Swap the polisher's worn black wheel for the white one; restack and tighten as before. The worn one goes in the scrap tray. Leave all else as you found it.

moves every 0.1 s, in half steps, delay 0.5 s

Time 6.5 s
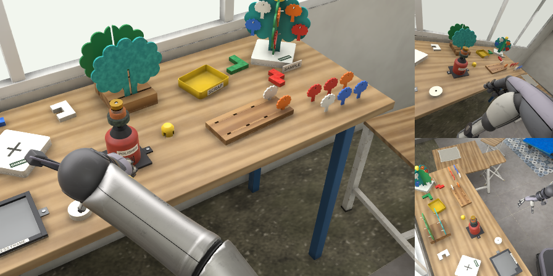C540 R452646389465592519548500588080t513490603i518589604m503590605r489590602e513626314

B512480512
B515474515
B518469519
B522464523
B525458526
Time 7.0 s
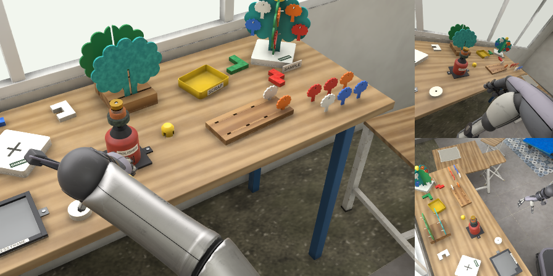C540 R452646390465592519548500588080t513490603i518589604m503590605r489590602e514626315

B528453528
B531449531
B533446533
B535443535
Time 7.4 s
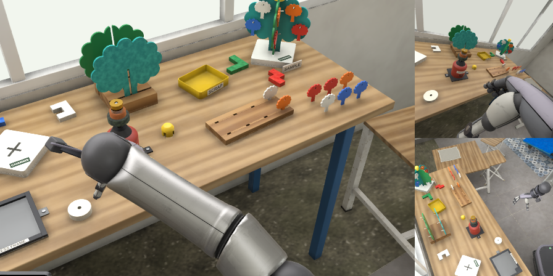C540 R457646398464592517543500590080t513490603i518589604m503590605r489590602e521626325

B537441537
B538439538
B539437539
B539436539
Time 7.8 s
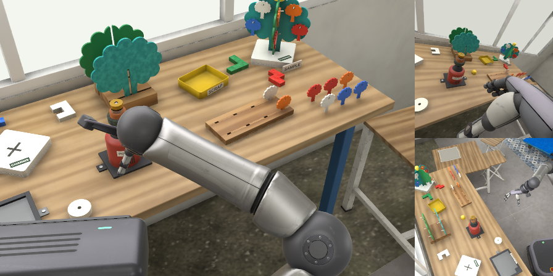C540 R465646414463592514535500594080t513490603i518589604m503590605r489590602e534626345

B540436539
B539437539
B539438539
B537440537
